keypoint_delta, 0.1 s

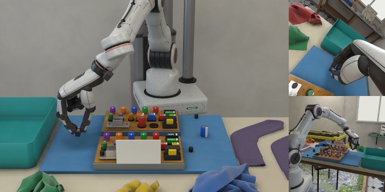R -218 590 1218, 0 100 -1, -100 0 6, 9, tips 22 51 176, 33 80 178, 9 81 177, -13 57 87, -30 57 78. Base. Camera 684, 0 37 93, 100 1 0

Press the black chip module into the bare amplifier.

R537488527490500499509500505t502517494i498490496m499492496r499501496l500501497 B500500500
